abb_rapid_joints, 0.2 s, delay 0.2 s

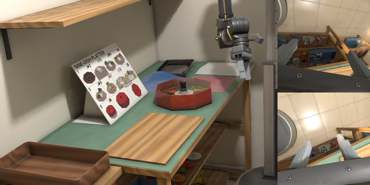R joints -12 1 -19 127 -9 -91 124, 373 -119 163, 37 17 -91, 92 -15 35, 58. L joints -7 -1 -23 121 -2 -92 -73, 395 86 161, 35 -21 -91, 93 -8 37, 110. Torso joints 940. Base. Camera 2073 163 695, -87 -39 -31, -38 92 -10
T_ROB_R: MoveAbsJ [-11.6,1.1,-19.3,126.7,-8.5,-91.2,123.9], vmax, fine, tool0;
T_ROB_R: g_MoveTo 57.9;
T_ROB_L: MoveAbsJ [-7.2,-1.5,-22.8,121.5,-2.1,-91.6,-73.0], vmax, fine, tool0;
T_ROB_L: g_MoveTo 110.0;
Set_torso [939.9];
Set_base [0.0,0.0,0.0];

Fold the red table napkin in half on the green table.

T_ROB_R: MoveAbsJ [-11.7,1.1,-19.2,126.8,-8.5,-91.3,123.8], vmax, fine, tool0;
T_ROB_L: MoveAbsJ [-7.2,-1.4,-23.0,121.5,-2.1,-91.6,-72.9], vmax, fine, tool0;
Set_base [0.1,0.0,-2.9];
